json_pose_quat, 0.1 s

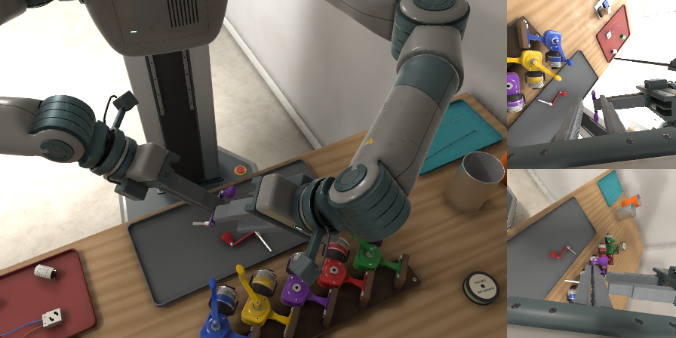R 575 8 195, 18 69 -70, 56 51 65, 3. L 621 31 213, -48 -50 -72, -21 -73 65, 36. Camera 985 -37 825, -58 16 -80, 26 97 0
{"right": {"position": [0.575, 0.008, 0.195], "rotation": [0.031, -0.306, -0.870, -0.386], "gripper": 0.003}, "left": {"position": [0.621, 0.031, 0.213], "rotation": [0.319, 0.907, -0.186, -0.202], "gripper": 0.036}}

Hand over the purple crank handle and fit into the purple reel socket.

{"right": {"position": [0.574, 0.013, 0.196], "rotation": [0.021, -0.274, -0.868, -0.413], "gripper": 0.000}, "left": {"position": [0.621, 0.029, 0.213], "rotation": [0.325, 0.905, -0.189, -0.202]}}
